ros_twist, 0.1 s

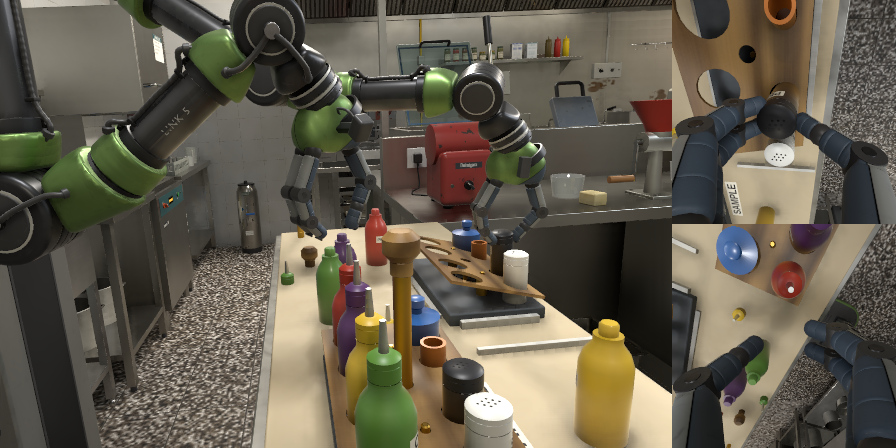R 418 -219 1107, 0 0 -100, -88 -48 0, 38, tips 0 -28 145, 12 27 147, -12 26 146. L 714 -66 1028, -8 6 -99, 99 -11 -9, 24, tips 0 17 142, 12 -24 147, -12 -25 147. Base. Camera 367 -790 1238, 9 97 -23, 99 -11 -5

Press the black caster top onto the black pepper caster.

right_twist: {linear: {x: -0.008, y: 0.000, z: 0.003}, angular: {x: 0.00, y: 0.00, z: 0.00}}
right_gripper: {position: 0.038}
right_thumb: {thumb_x: 0.000, thumb_y: 0.000, thumb_z: 0.000}
right_index: {index_x: 0.000, index_y: 0.000, index_z: 0.000}
right_middle: {middle_x: 0.000, middle_y: 0.000, middle_z: 0.000}
left_twist: {linear: {x: -0.004, y: 0.006, z: -0.029}, angular: {x: -0.01, y: 0.02, z: -0.04}}
left_gripper: {position: 0.009}
left_thumb: {thumb_x: 0.000, thumb_y: 0.000, thumb_z: 0.000}
left_index: {index_x: 0.000, index_y: 0.000, index_z: 0.000}
left_middle: {middle_x: 0.000, middle_y: 0.000, middle_z: 0.000}
cmd_vel: {linear: {x: 0.000, y: 0.000}, angular: {z: 0.00}}
